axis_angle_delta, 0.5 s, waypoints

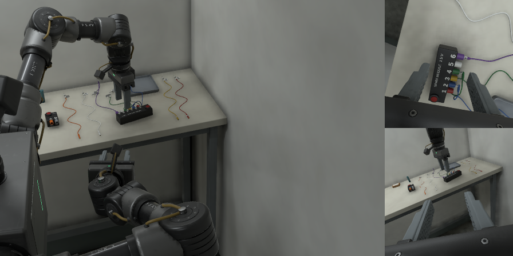R 323 234 202, 16 97 -17, 99 -17 -1, 49. L 371 718 77, 1 0 -100, -36 93 0, 58. Camera 300 -1111 1175, 14 82 -55, 99 -17 -1

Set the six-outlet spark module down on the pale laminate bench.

right position: 0.0 0.0 0.0
left position: 0.0 -0.1 5.5; rotation: -0.18 0.97 0.14 0.1
